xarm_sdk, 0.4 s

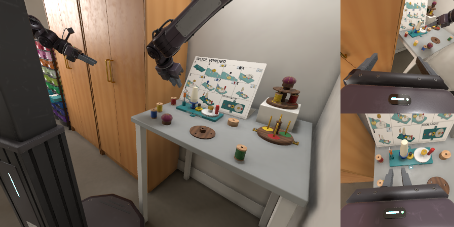R 395 -263 163, 62 -21 -76, -34 -94 -1, 22. L 372 194 227, 49 -72 -49, -80 -59 8, 110. Base. Camera -342 -481 347, 87 29 -40, 33 -94 5
right.set_servo_cartesian([394.7, -263.1, 163.4, -179.4, -40.9, -20.1])
right.set_gripper_position(170)
left.set_servo_cartesian([371.7, 194.3, 226.7, 170.9, -60.1, -45.6])
left.set_gripper_position(850)
base.move(0.0, 0.0, 0.0)

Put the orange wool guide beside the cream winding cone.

right.set_servo_cartesian([378.7, -262.0, 167.0, -179.5, -41.0, -20.5])
left.set_servo_cartesian([372.4, 194.5, 226.3, 171.0, -60.1, -45.6])
